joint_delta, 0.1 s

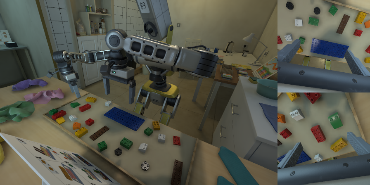R joints 59 64 -48 97 -90 101 -131, 432 -333 112, -3 20 -98, -34 -92 -18, 110. L joints 104 14 -85 78 -78 101 -114, 465 23 233, 0 0 -100, 0 -100 0, 110. Torso joints 313. Base. Camera 802 302 493, -76 -43 -49, -51 86 5

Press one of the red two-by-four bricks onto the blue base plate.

R569447415484463497517500 L500500500501500499500500 B500500500
